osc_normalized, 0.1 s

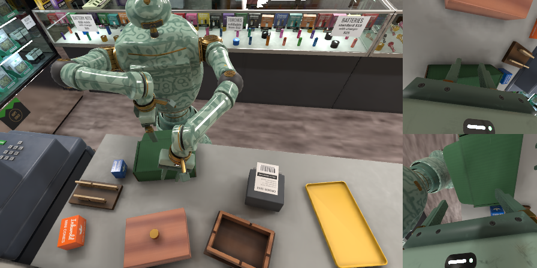R 498 -12 1018, -12 -1 -99, 99 0 -12, 110. L 672 32 932, 8 -38 -92, -6 -93 37, 39. Base. Camera 1032 159 1601, -63 0 -78, 7 100 -6

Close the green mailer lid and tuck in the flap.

[-0.007, 0.001, -0.001, 0.000, 0.000, 0.000, -1.00, 0.000, -0.002, -0.003, -0.007, 0.003, 0.000, 0.29, 0.000, 0.000, 0.000]
